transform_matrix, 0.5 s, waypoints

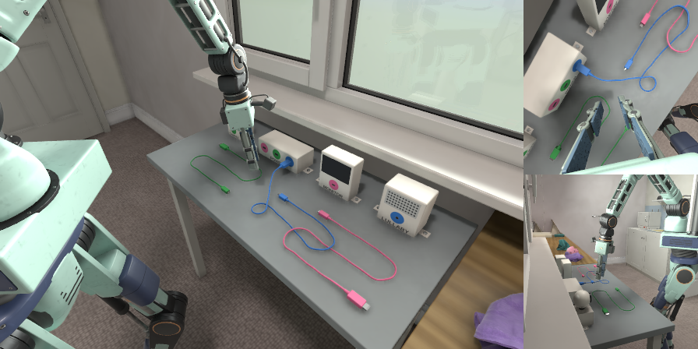R 371 381 91, 15 -2 -99, 0 -100 2, 36. Base. Camera 423 -321 578, -3 79 -61, 100 0 -5
matrix: 0.989 -0.005 0.146 0.371 -0.002 -1.000 -0.019 0.381 0.146 0.018 -0.989 0.091; gripper: 0.036
base: 0.000 0.000 0.000

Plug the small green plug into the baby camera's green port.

matrix: 0.827 -0.542 0.151 0.309 -0.529 -0.840 -0.118 0.363 0.191 0.018 -0.981 0.075
